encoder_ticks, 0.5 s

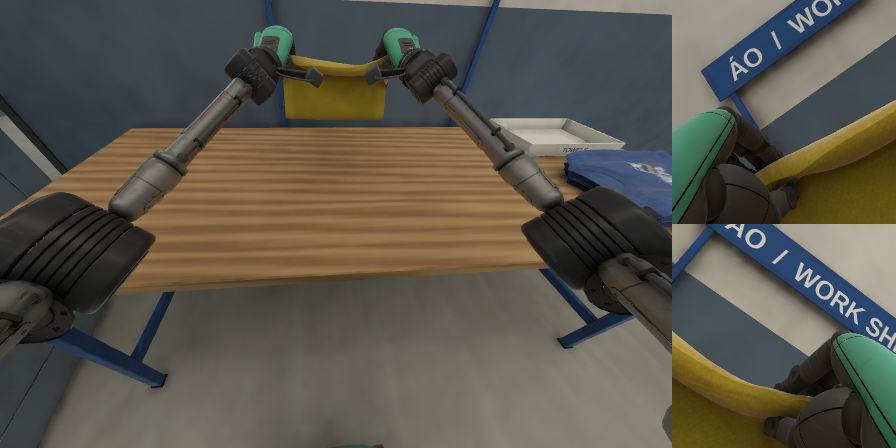R joints 91 25 -49 59 12 -22 44, 871 -184 277, 84 11 -53, 52 6 85, 2, tips 15 36 125, 22 53 127, 1 51 126, -12 42 119, -28 49 109. L joints 92 5 -46 50 -4 -26 49, 870 28 273, 83 -16 -53, -52 11 -85, 4, tips 16 -44 121, 16 -64 126, 3 -62 125, -13 -57 122, -28 -57 109. Torso joints 137. Base. Head -6 28. Camera 210 -9 375, 72 -9 -69, -10 -99 3
3082,2336,1492,2720,2187,1799,2544,2,15,36,125,22,53,127,1,51,126,-12,42,119,-28,49,109,3095,2111,1525,2618,1997,1757,2608,4,16,-44,121,16,-64,126,3,-62,125,-13,-57,122,-28,-57,109,137,0,0,2048,1980,2366

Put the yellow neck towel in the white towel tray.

3081,2337,1492,2722,2185,1798,2544,0,21,80,100,18,24,112,5,38,118,-12,41,119,-27,49,109,3094,2111,1526,2621,1995,1756,2609,0,20,-74,103,19,-38,115,4,-50,120,-13,-55,121,-28,-57,109,137,33,-151,2048,1981,2368
